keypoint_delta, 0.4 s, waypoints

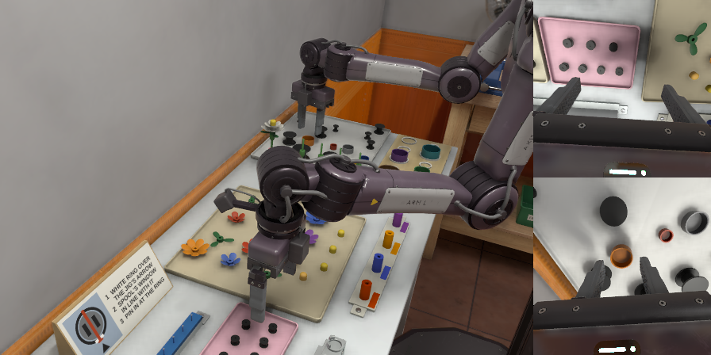R 147 607 1310, 1 100 -1, 75 -1 -66, 47. L 39 571 621, 0 100 0, 43 0 90, 110. Base. Camera 662, 2 51 86, 100 -5 0

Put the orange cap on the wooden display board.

R500528499498499502498500502 L500500500501500500501499500
